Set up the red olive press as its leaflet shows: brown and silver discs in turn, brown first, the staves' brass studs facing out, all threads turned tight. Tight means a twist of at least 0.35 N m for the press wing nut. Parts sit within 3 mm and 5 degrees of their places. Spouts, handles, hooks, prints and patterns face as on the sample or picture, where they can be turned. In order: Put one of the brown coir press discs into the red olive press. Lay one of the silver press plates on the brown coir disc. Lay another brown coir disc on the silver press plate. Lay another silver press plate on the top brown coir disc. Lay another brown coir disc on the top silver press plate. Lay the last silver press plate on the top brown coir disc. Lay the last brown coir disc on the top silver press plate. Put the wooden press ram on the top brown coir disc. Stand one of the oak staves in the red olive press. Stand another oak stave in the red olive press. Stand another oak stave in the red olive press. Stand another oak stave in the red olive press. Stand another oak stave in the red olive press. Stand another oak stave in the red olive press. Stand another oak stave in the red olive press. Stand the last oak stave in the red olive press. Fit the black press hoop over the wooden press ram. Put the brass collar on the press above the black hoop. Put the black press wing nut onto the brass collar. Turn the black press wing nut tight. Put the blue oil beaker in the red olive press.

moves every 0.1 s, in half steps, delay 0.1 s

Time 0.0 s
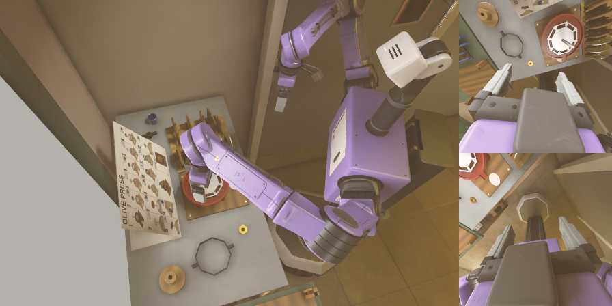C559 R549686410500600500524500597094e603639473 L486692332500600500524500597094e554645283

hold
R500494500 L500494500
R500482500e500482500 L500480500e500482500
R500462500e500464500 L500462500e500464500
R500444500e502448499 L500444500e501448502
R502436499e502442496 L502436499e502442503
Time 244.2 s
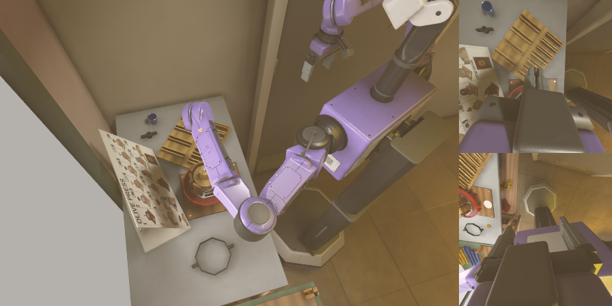C559 R576669424500600500580500560094e652611460 L478712399497588548600501505008e519671298

L529460441500548500500
L528462440499548498500
L528460440499550498500
L525462439499550498500
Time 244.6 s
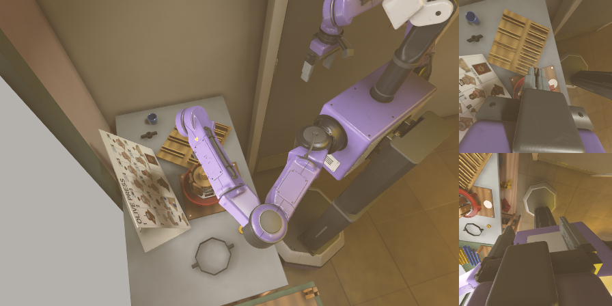C559 R576669424500600500580500560094e652611460 L483705389510587547597501477008e524671294

L524462440499550498500
L523462438499548498500
L523462438499548498500
L521462437501548497500
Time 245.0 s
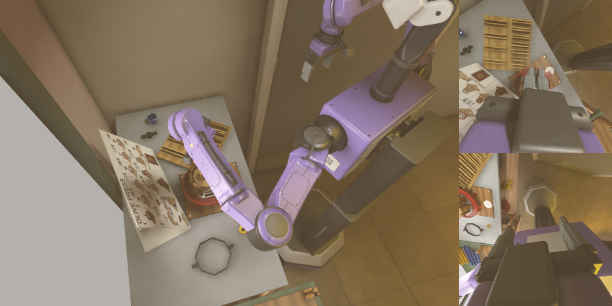C559 R576669424500600500580500560094e652611460 L487699379524587542587500451008e527671293

L520464438501550497500
L516464435499550498500
L512464436499550498500
L504464436499548498500
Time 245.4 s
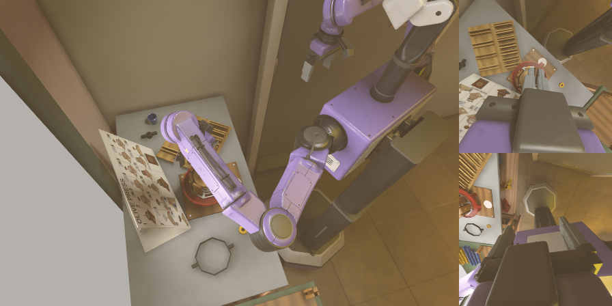C559 R576669424500600500580500560094e652611460 L491693368535587535570500428008e528669292

L500468436500548500500
L491488437500548500500
L485516439500546500500
L481560448499538498500e500496500
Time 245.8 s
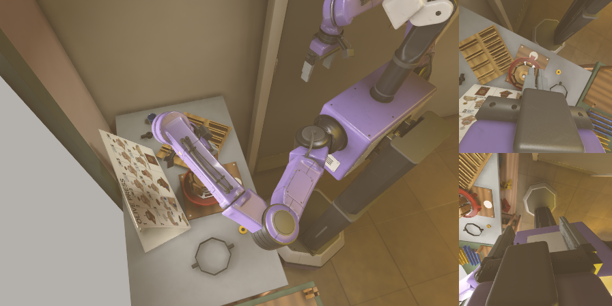C559 R576669424500600500580500560094e652611460 L491688357543587524547500412008e529665292

L483600459499530498500e500524496
L487626473499520498500e500548493
L493636481500514500500e500562493
L496636490
